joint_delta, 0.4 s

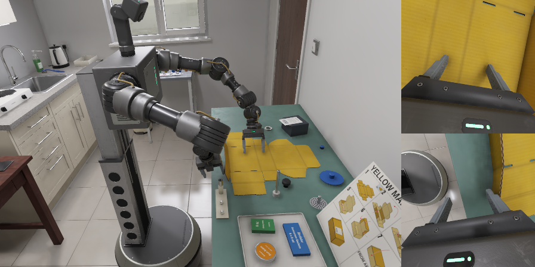R joints 80 29 -124 121 -40 -36 75, 393 -140 36, 19 26 -95, 98 1 20, 80. L joints 79 12 -128 61 -22 24 64, 610 69 18, 1 -51 -86, -100 -2 0, 88. Torso joints 809. Base. Camera 430 -1123 829, -8 86 -50, 100 5 -7

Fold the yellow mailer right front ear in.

R545467525343475731475500 L485490494483502501495502 B500500500
